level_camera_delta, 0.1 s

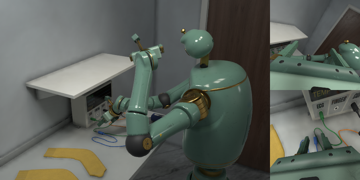R -190 793 1406, -59 73 34, 50 0 87, 41. L 51 308 1169, 5 7 100, 96 -29 -3, 110. Base. Camera 868, 0 39 92, 100 0 0

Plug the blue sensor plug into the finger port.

R507514490500501500500 L500500500 B500500500
